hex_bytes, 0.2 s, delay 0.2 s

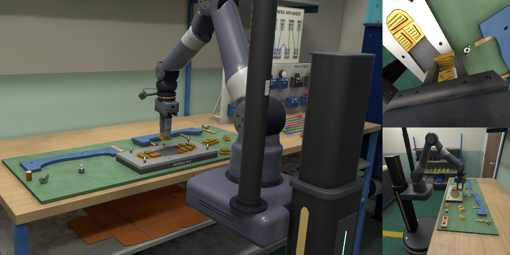R -81 362 1367, -1 100 0, -43 0 90, 38. Base. Camera 457, 1 24 97, 100 -4 0

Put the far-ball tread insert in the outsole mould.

7BD7B288F8007EE722C15800800800
